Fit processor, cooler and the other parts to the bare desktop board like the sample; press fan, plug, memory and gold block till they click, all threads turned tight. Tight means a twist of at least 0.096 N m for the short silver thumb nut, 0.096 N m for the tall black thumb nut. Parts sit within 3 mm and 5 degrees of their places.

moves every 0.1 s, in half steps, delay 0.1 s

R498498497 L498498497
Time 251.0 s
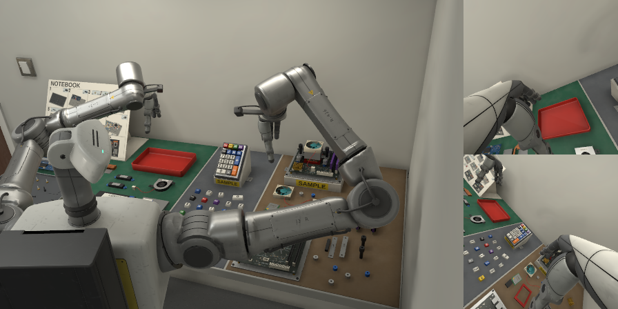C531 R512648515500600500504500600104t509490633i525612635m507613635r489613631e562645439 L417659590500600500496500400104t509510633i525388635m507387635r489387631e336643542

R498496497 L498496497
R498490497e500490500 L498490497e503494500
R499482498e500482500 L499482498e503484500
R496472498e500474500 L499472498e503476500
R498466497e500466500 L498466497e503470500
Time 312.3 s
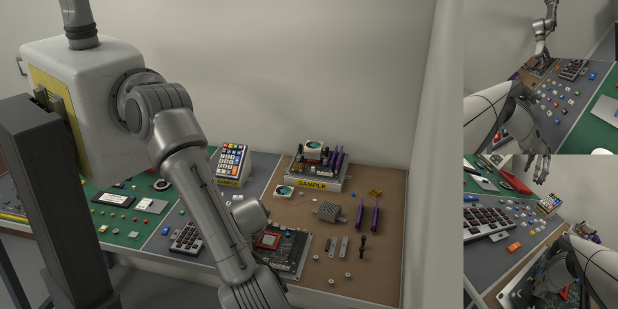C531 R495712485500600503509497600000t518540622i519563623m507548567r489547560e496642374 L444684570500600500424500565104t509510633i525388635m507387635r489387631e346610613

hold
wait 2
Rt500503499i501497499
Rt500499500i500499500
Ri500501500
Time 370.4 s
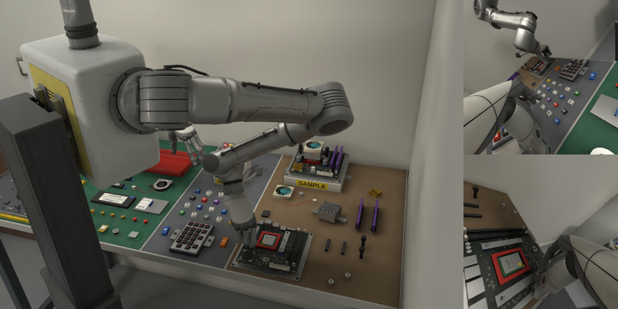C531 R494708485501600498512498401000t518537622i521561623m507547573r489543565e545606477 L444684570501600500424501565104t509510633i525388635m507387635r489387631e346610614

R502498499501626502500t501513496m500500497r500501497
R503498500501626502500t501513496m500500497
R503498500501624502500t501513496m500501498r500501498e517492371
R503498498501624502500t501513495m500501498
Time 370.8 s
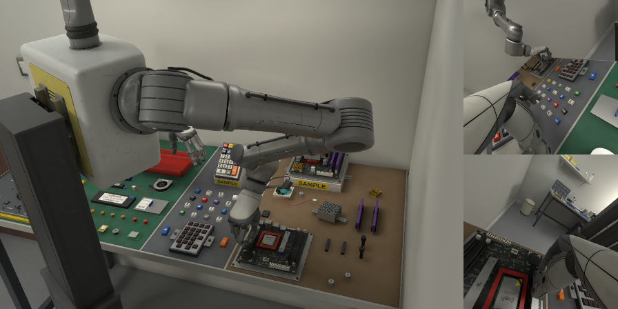C531 R494708486499600498431498427000t518537622i519561623m507547570r489545562e552606454 L444684570501600500424501565104t509510633i525388635m507387635r489387631e346609614

R503498498503626500500t501513495m500501499r500502499
R505500496503626500500t501513495
R505498496503620500500t501513495
R504498495503612500500t501513496i503487494
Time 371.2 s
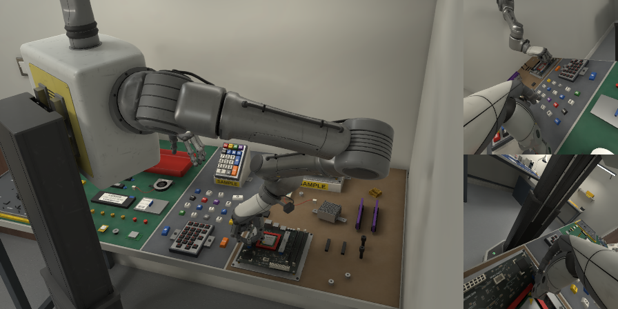C531 R494708486499600500400499506001t518538622i519561623m507548568r489547560e552605427 L444684570501600500424501565104t509510633i525388635m507387635r489387631e346609614

R502498496503606500500t501512496
R501500494503604500500t501512495e415564356
R500500493503602500500t501512495i501486493e401572371
R498498494504604499500t501512496e388578386
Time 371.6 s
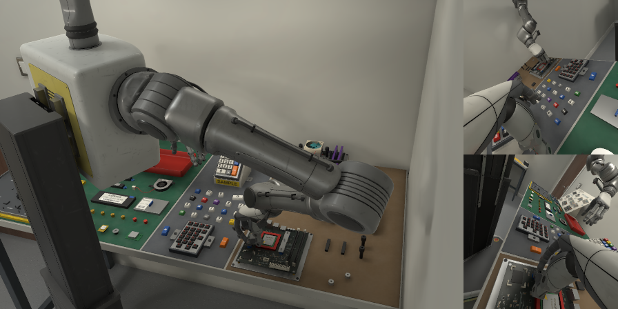C531 R495708486499600500431499573000t518538622i522561624m507548568r489547560e540613399 L444684570501600500424501565104t509510633i525388635m507387635r489387631e346609614

R496500495503608498500t501512496e362596395
R496500495503616498500t501512496
R496498495503622498500t501513495
R498498494502626496500e276636475
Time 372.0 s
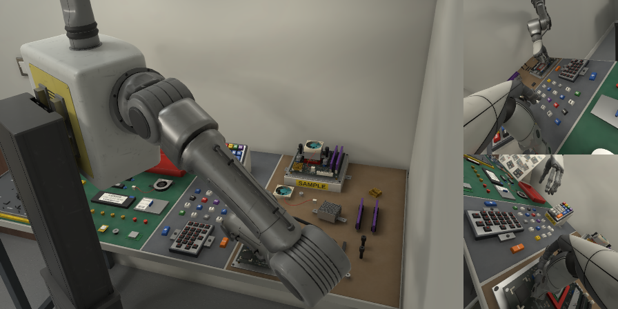C531 R495708486499600501499499600001t518538622i522560623m507548568r489547560e514632379 L444684569500600500424500565104t509510633i525388635m507387635r489387631e346609614

R496500495500628497500
R496500495499628496500e278620562
R496500495499626496500
R496500498498626497500e312584629
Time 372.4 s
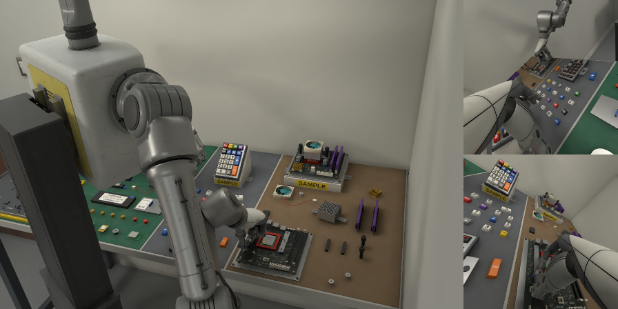C531 R495708485500600502576498565000t518538622i522561624m507548568r489547560e470657380 L444684569501600500424500565104t509510633i525388635m507387635r489387631e346610614

R496500498499626498500e347564651
R496500498499624498500e386548660
R497500500497620500500
R497498500497596500500t501507498i499493497e440518635
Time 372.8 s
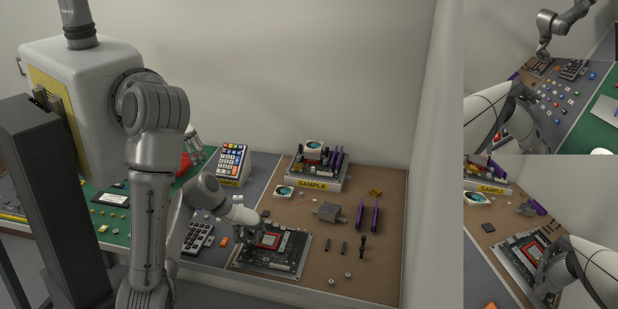C531 R495708485502600501599498484000t518538622i522560624m507548568r489547560e439671407 L443684570501600500424501565104t509510633i525388635m507387635r489387631e346610614

R497498500497554500500t500501500i500500501e481508576
R500500497499496498500t500499500i501500500e522504489
R502500496500434500500i501500499e556494407
R502500496500392500500t500499500i500500499
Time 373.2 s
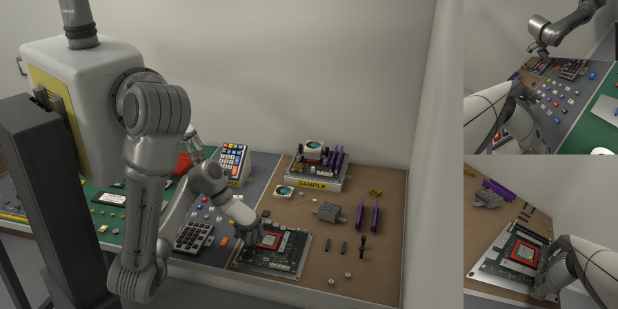C531 R495708485502600499585498447003t517537622i522562625m507548568r489547560e433673422 L444684570501600500424501565104t509510633i525388635m507387635r489387631e346610614

R502500496500378500500i500501499e618462340
R502498496500376500500t500498500i500503500
R502498499500374500500e670422364
R500498500501374502500i500501500
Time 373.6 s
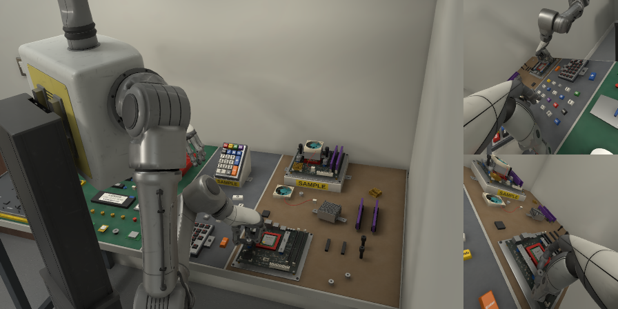C531 R495708485503600500597497524005t517535622i523564624m507548568r489547560e455667393 L443684569501600500424501565104t509510633i525388635m507387635r489387631e346610614

R500498500502376503500i498502500m500499505r500498505e704384416
R500498500502376503500t500501500i497502500m500498508r500497507
R499498498502374503500m500498508r500497507
R499496498501376504500i498501500m499500506r500499506
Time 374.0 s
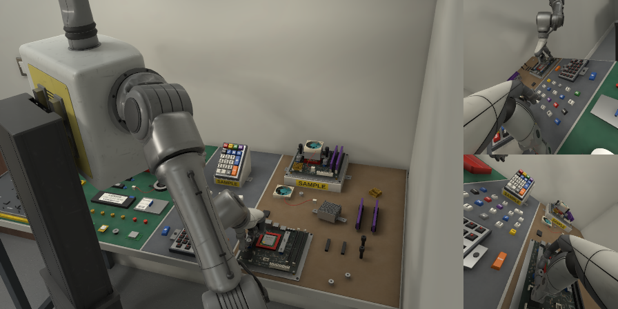C531 R495708486502600501544498590007t517534622i521566624m507547573r489545565e493646376 L444684570501600500424500565104t509510633i525388635m507387635r489387631e346610614

R502496499501380504500m499501504e684368569
R504496499500384503500m500501503e655386590
R503496500500390503500r500500501e629402606
R500494500500396503500m500500501e607418617
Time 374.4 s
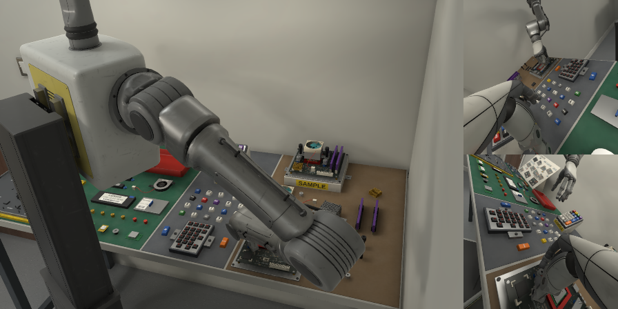C531 R495709486501600501461499592007t517535622i519567624m507547579r489544570e529622387 L444684570500600500424500565104t509510633i525388635m507387635r489387631e346610614

R498494501500398503500e590432627
R496494501498396504500e576444642
R496494501497390502500
R496496501496382501500
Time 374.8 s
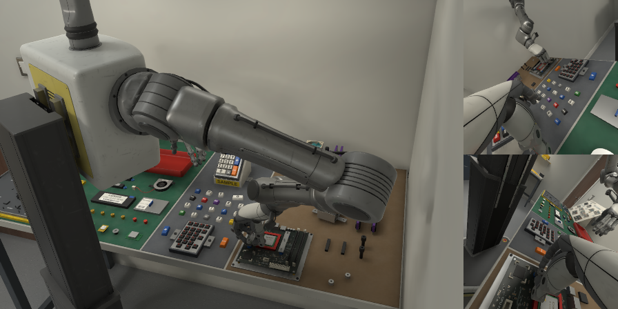C531 R495708486499600502406499535007t517535622i519567624m507547580r489544571e549606418 L444684569500600500424500565104t509510633i525388635m507387635r489387631e346610614

R494496502496376501500
R494496502496374501500
R496496501497374500500
R496498498497374500500
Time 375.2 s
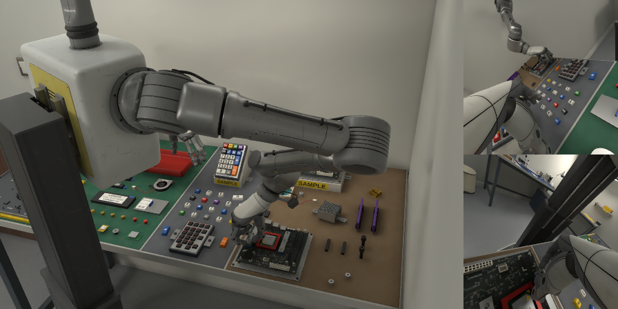C531 R495708486499600500407499462006t517535622i519567624m507547580r489544571e553606439 L444684570500600500424500565104t509510633i525388635m507387635r489387631e346610614

R498498497497374500500e481502637
R499498498497374500500
R499498498498374497500
R498498497498374497500i499499500
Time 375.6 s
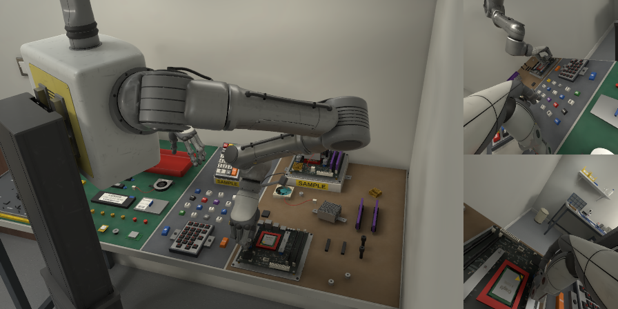C531 R494708485499600499470498405007t517534622i519567624m507547580r489544571e550607464 L444684570500600500424500565104t509510633i525388635m507387635r489387631e346610614

R498498497500376497500i500496500
R499498498500376497500i500495500
R499498498500406497500i501494500
R499498498499452498500i501494500
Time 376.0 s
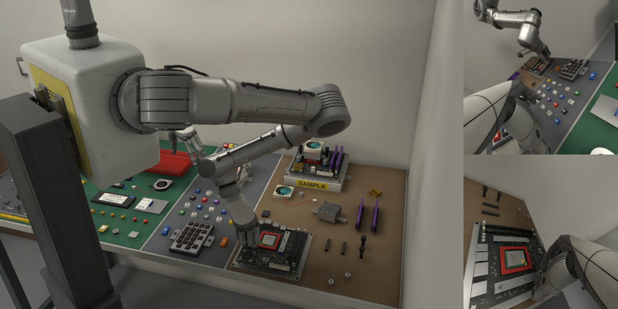C531 R494708485501600498561498421005t517534622i519564624m507547580r489544571e540608486 L443684570501600500424500565104t509510633i525388635m507387635r489387631e346610614

Rt500501500i500498499
Rt501507498i501493496m500500499r500500499
Rt501512496i502488493m500500496r500500497
R499500498502530499500t501514495i503486492
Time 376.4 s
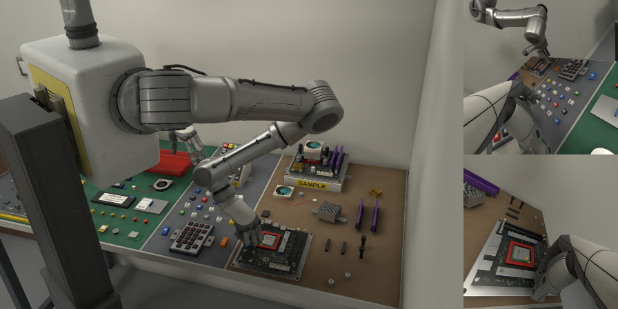C531 R495708485502600498570497429003t517536622i519562624m507547580r489544571e540608488 L444684570500600500424500565104t509510633i525388635m507387635r489387631e346610614

R499498498502576499500t501513495m500500497r500500497
R500498500501612502500t501513495i502486492m500500497r500500497
R501498502501624502500t501513496m500500497r500500497
R501498502501626502500t501513496i503486493m500500497r500500497
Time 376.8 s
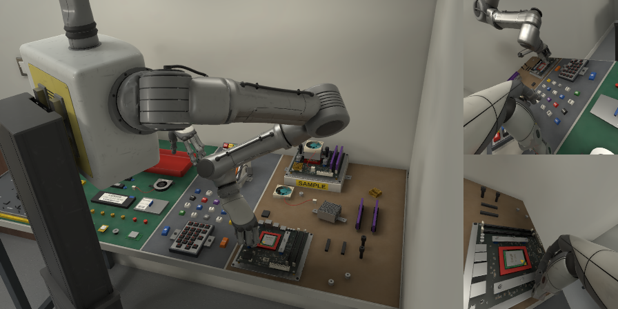C531 R494708485501600498533498406001t518537621i519561623m507547575r489544567e544608480 L443684570501600500424501565104t509510633i525388635m507387635r489387631e346610614

R501498502500626500500t501513495m500500497r500501497
R503498500501624502500t501513495m500500497r500501497
R503498500501624502500t501513495m500500497
R503498498501626502500t501513496m500501497r500501498e516492369
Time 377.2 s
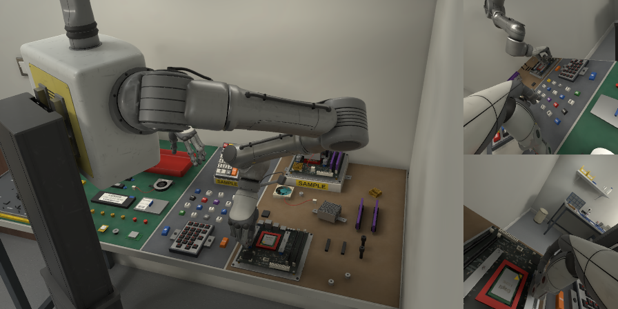C531 R494708486500600498449498414000t518537622i521561624m507547571r489545563e550607459 L444684570501600500424501565104t509510633i525388635m507387635r489387631e346609614

R503498498501626502500t501513496
R505498496503626500500t501513495m500501499r500501499
R505498496503626500500t502513495r500501499
R504498495503622500500
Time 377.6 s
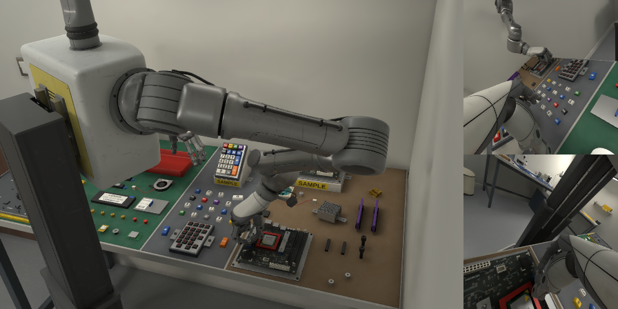C531 R494708486499600499401499484001t518537622i521561624m507548568r489546561e552606433 L444684570501600500424501565104t509510633i525388635m507387635r489387631e346610614

R504498495503614500500
R501498494503608500500
R501500494503604500500e407568355
R501498494504602499500e396572370
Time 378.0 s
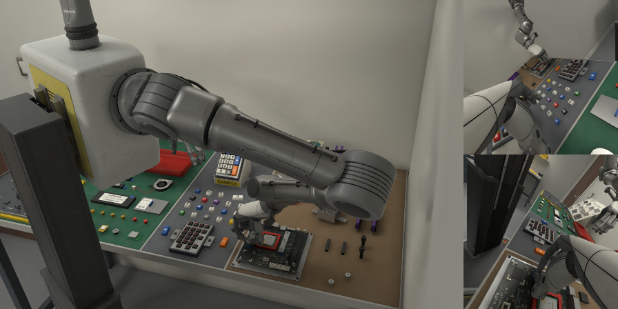C531 R495708486499600500420499560001t518538622i521561624m507548568r489546560e543611405 L444684570501600500424501565104t509510633i525388635m507387635r489387631e346610614

R500498493503608498500e384576389
R498500494503614498500e358594400
R496500495503620498500
R496498495503624498500
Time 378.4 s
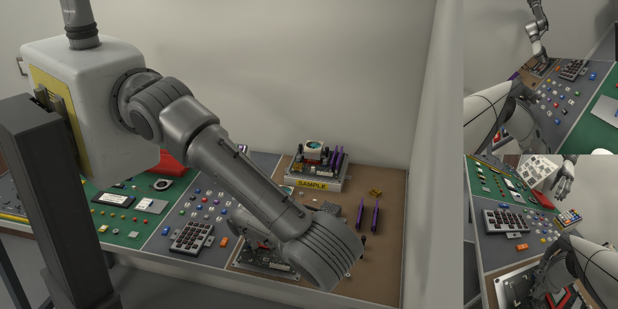C531 R495708486499600500482499598001t518538622i521561624m507548568r489546560e521627382 L444684570501600500424501565104t509510633i525388635m507387635r489387631e346609614

R498498494502626496500e272636483
R498498494502628496500
R498498497499628496500e277614571
R498498497498626497500
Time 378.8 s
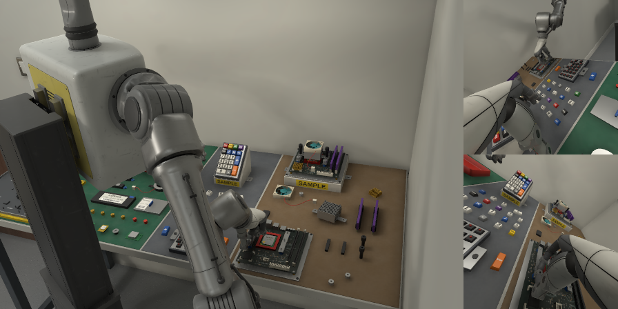C531 R495708485500600502571498570001t518538622i521561624m507548568r489546560e467659381 L444684569501600500424500565104t509510633i525388635m507387635r489387631e346610614

R496500498498626497500e320578636
R496500498499626498500e360562651
R496498498499624498500e392544660
R497498500497618500500i501487494
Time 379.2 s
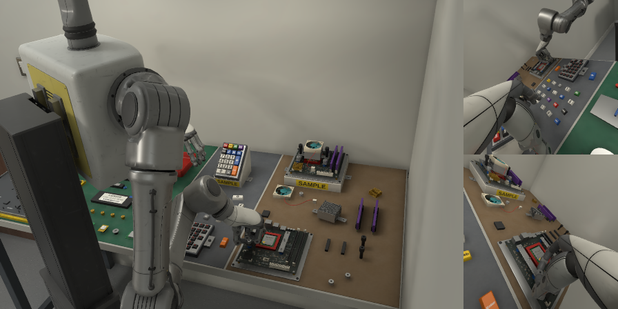C531 R495708485502600501600498501001t518538622i521561624m507548568r489546560e442669401 L443684570501600500424501565104t509510633i525388635m507387635r489387631e346610614

R497498500497586500500t501506498i500494497e447514625
R497498500497544500500t500501500i500501500e490508561
R502498499499482498500t500499500
R502500496499424498500t500499500i500500499e562492395
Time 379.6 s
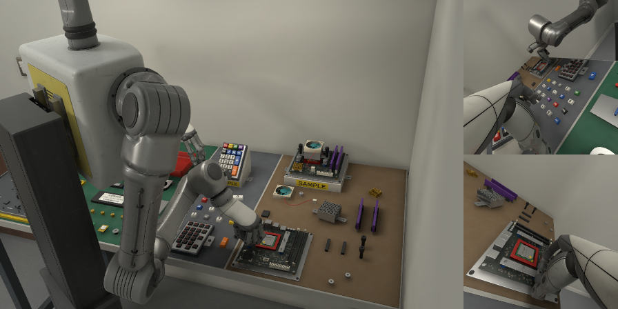C531 R494708485502600499583498444002t518537622i521562624m507548568r489546560e431673424 L443684570501600500424501565104t509510633i525388635m507387635r489387631e346610614

R501500494500388500500t500499499
R501500494500376500500t500498500i500501500e626460337
R502498499501376502500t500498500i500502500
R502498499501374502500e676420365
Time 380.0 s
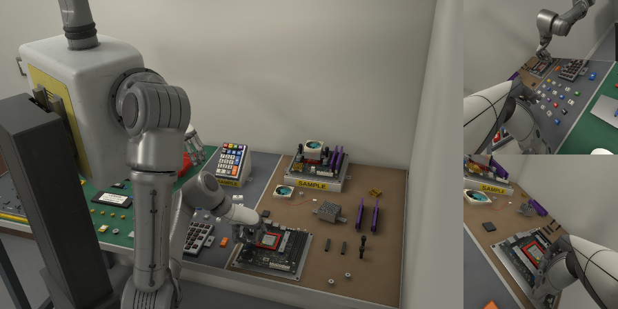C531 R495708485503600499600497506005t517535622i521564624m507548568r489546560e447669399 L443684569501600500424501565104t509510633i525388635m507387635r489387631e346610614

R500498500501374502500i500502500m500500501r500499501
R500498500501374502500t500501500i498502500m500499506r500498505e708380423
R500498500502376503500m500498508r500499506
R500496500502376503500m500499508r500499506
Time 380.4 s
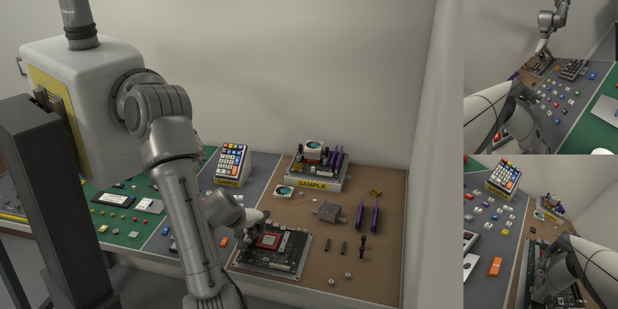C531 R495709486503600500559498581007t517534622i520566624m507548570r489545562e484652377 L444684570501600500424500565104t509510633i525388635m507387635r489387631e346610614

R499496498501376504500m500500506r500499506
R500496497501380504500i499500500e685368574
R503496498500386503500r500499503e651388593
R503496500500392503500e623408608
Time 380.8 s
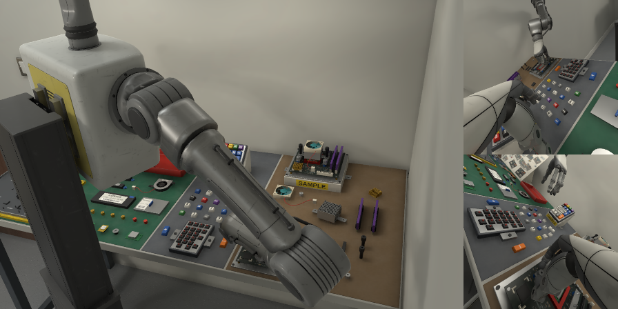C531 R495709486501600502476499597006t517535622i519567624m507547579r489544570e523626384 L444684569500600500424500565104t509510633i525388635m507387635r489387631e346610614

R500494500498396504500m500500501r500500501e608418624
R497494500498398504500
R497496500498398504500e581432656
R498496501498392501500
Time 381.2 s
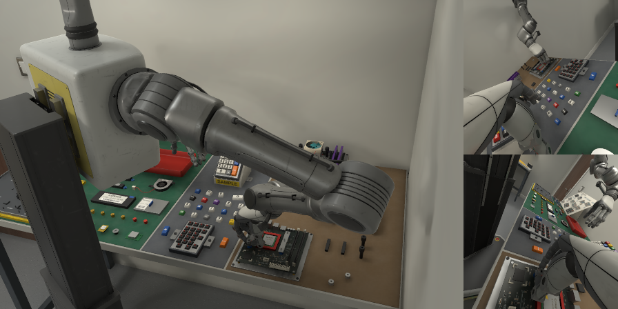C531 R495709486500600502417499556006t517535622i518567624m507546580r489543571e545609406 L444684569500600500424500565104t509510633i525388635m507387635r489387631e346610614

R496496501496384501500
R494494499496378501500
R494496499496374501500
R494496499497374500500e494506648
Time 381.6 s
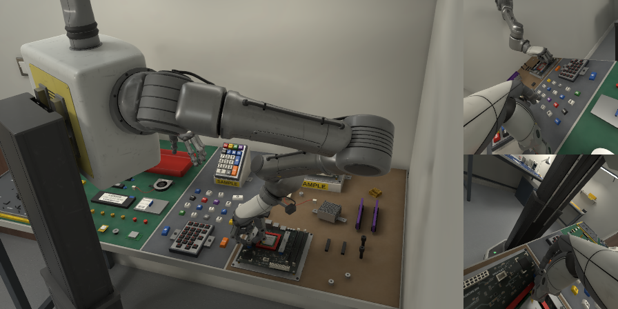C531 R495708486499600501402499481006t517535622i518567624m507546580r489543571e553604435 L444684570500600500424500565104t509510633i525388635m507387635r489387631e346610614

R496498498497374500500
R499498498497374500500
R499498498498374497500e468502630
R498498497498374497500t500500501
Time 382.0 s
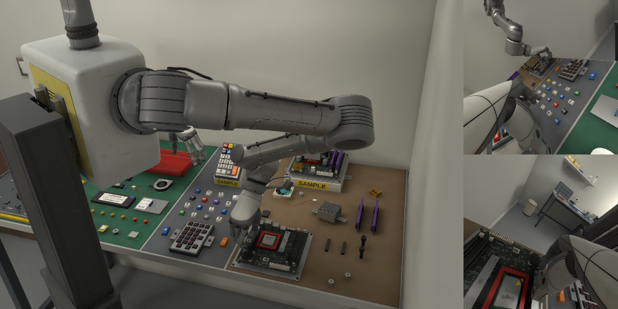C531 R494708486498600499452498412006t517535622i518567624m507546580r489543571e551605461 L444684570500600500424500565104t509510633i525388635m507387635r489387631e346610614

R498498497499376498500i500499500
R500498497499376498500i501495500
R500498497500376497500i501494500
R500498497500408497500i501494500
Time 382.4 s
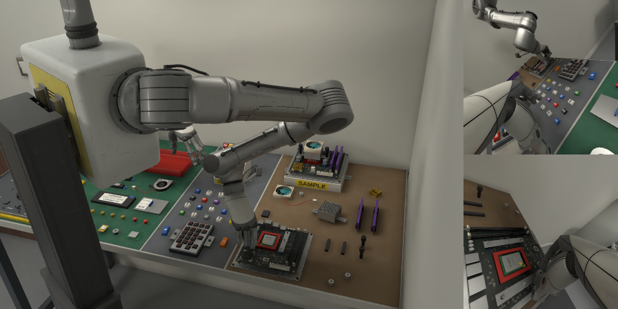C531 R494708485500600498536498407005t517535623i518566624m507546580r489543571e543605483 L443684570500600500424500565104t509510633i525388635m507387635r489387631e346610614

hold
R499500498500490500500t501506498i501495497m500501499r500500499
R499500498t501511496i502490494m500500497r500500497
Rt502515494i503485491m500500496r500500497
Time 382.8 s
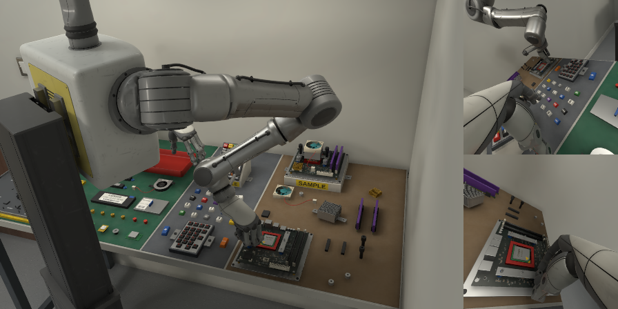C531 R494708485501600499570498428003t517535623i519562625m507547580r489543571e539605490 L444684570501600500424500565104t509510633i525388635m507387635r489387631e346610614

Rt501514495r500500497
R499498498500534500500t501514495m500500497r500500497
R499498498500582500500t501511497i499489495m500500497r500500497
R499498498500614500500t501507498i498492496m500500497r500500497
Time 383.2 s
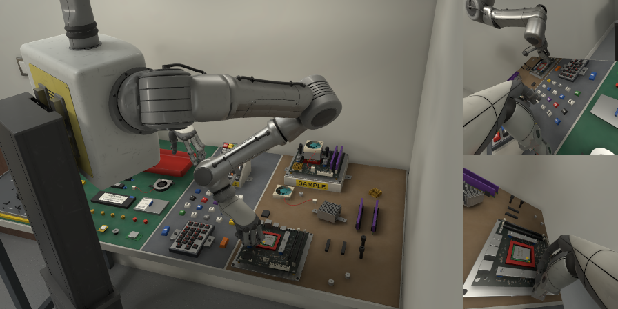C531 R494708485501600498564498424000t518538622i523561623m507547575r489543567e540605489 L444684570501600500424501565104t509510633i525388635m507387635r489387631e346610614

R499498498500622500500t501508497i499491495m500500497r500501497
R499498498500624500500t501510496i501489494m500500497r500501497
R499498498501622502500t502512496i502488494m500500497r500501497
R500498500501622502500t501514495i502487493m500501497
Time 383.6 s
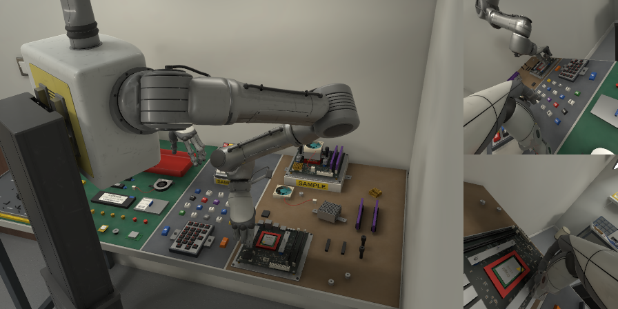C531 R494708486500600498486498401001t517537622i519561624m507547571r489544563e548605473 L444684570501600500424501565104t509510633i525388635m507387635r489387631e346609614

R500498500501622502500t501514495r500501498e525494378
R502498499503622500500t501514495m500501498r500502499
R502498499503622500500t502514495m500501499
R503498498503622500500t502513495i503486493e498494365
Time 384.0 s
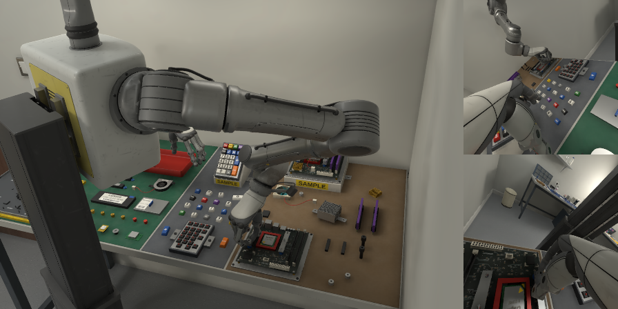C531 R494708486499600499415498447001t518538622i519561624m507548568r489546560e553604448 L444684570501600500424501565104t509510633i525388635m507387635r489387631e346609614

R503500498503622500500t502513495
R503500498503616500500t501513495
R502498496503610500500t501513495
R500498497503602500500t501512495
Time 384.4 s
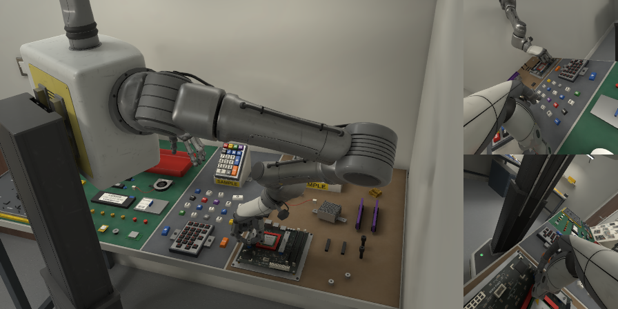C531 R495708486499600499404499529001t518538622i521562624m507549568r489547560e551604420 L444684570501600500424501565104t509510633i525388635m507387635r489387631e346610614

R500500497503598498500e412570356
R500500497503596498500e401576374
R499498496503598498500e390578390
R499500498505604496500e364596398
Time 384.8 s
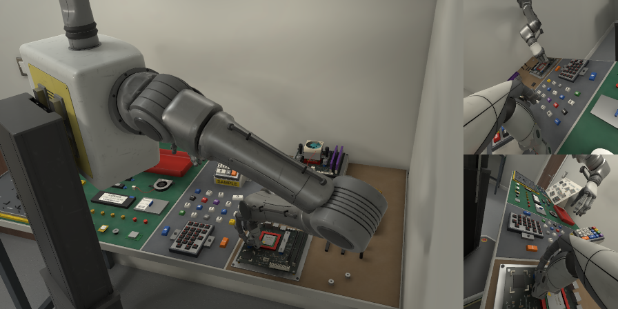C531 R495708486498600500447499584000t518539621i521562624m507549568r489547560e535617393 L444684569501600500424501565104t509510633i525388635m507387635r489387631e346609614

R499500498504612495500
R500498497502620496500
R499498496502624496500e279636475
R499498496501626494500
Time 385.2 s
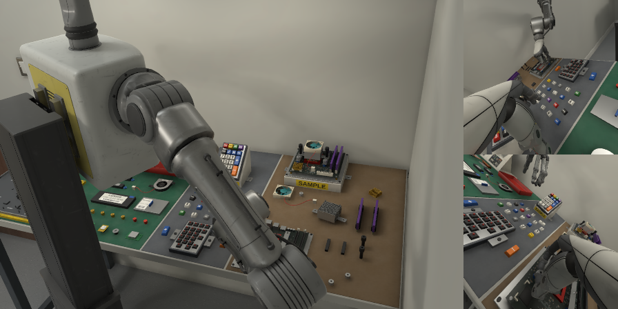C531 R495708486498600502531499595001t518538621i521561624m507549568r489547560e493645375 L444684569501600500424501565104t509510633i525388635m507387635r489387631e346610614

R499498496498626494500e277620561
R499498496498626497500
R499498496498626497500e315584630
R499498496498626497500t502511497i500488494e351566648
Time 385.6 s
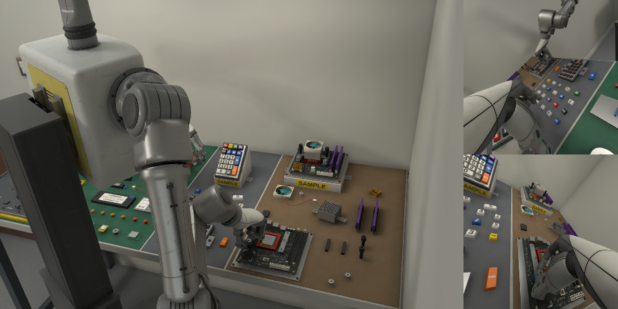C531 R495708485501600502593499537001t518538621i521561624m507549568r489547560e451666392 L443684570501600500424501565104t509510633i525388635m507387635r489387631e346610614

R498498497498622497500t502510497i500490495e388548656
R498498497499616498500t502512496i500489494
R498498497497592500500t501506498i500494497e438516632
R498498497497552500500t500501500i501500500
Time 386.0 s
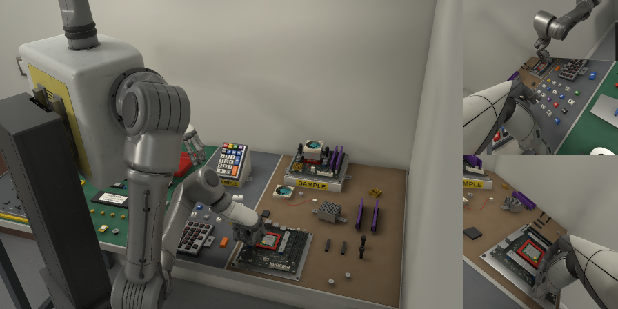C531 R495708485502600500589498455002t517537622i519561624m507549568r489547560e431673422 L444684570501600500424501565104t509510633i525388635m507387635r489387631e346610614

R498498497500494500500t500499500
R499498496500434500500i502500500e544494411
R499498496500396500500t500499499i501500499
R500498497500380500500i500500499e612468342
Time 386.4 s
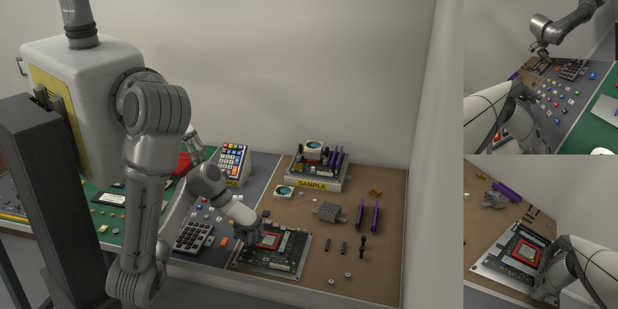C531 R495708485502600499591498459004t517536622i520563625m507549568r489547560e434673417 L444684570501600500424501565104t509510633i525388635m507387635r489387631e346610614

R502498499501378502500t499495500i499504499m500500501
R500498500501378502500i498507499m500499506r500498505e663430357
R500498500503378500500t500498500m500498508r500497507
R499498498503376500500t500501500i499502500m500498508r500497507e701392406
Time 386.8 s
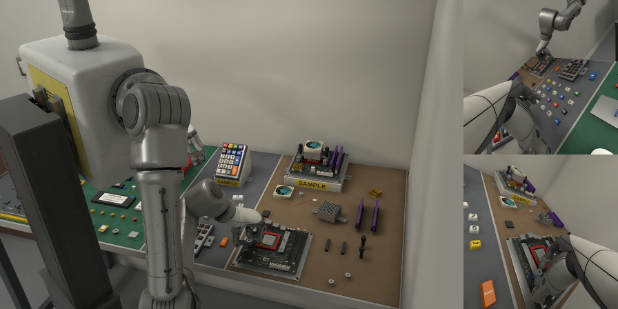C531 R495708485503600500592498540010t517532622i520567624m507548570r489546562e459664388 L444684570501600500424501565104t509510633i525388635m507387635r489387631e346610614

R499498498502378503500i499499500m500500506r500499506
R500498497501378504500
R500496500501378504500m500501502
R500496500501382504500
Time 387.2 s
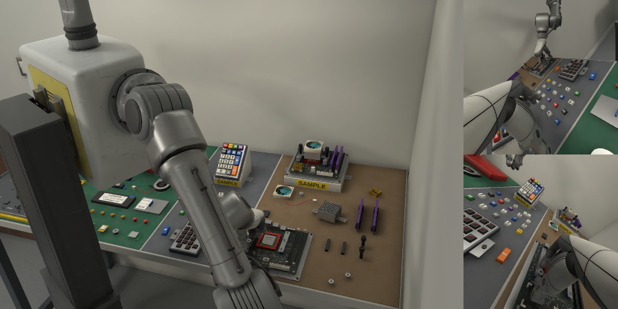C531 R495709486502600501530498595009t517533622i518569623m507547579r489543570e499642376 L444684569501600500424500565104t509510633i525388635m507387635r489387631e346610614

R502496499501386504500m500500501e668376581
R503496498501392504500e638394598
R502494499500394503500e616410611
R499494498500396503500e598426624
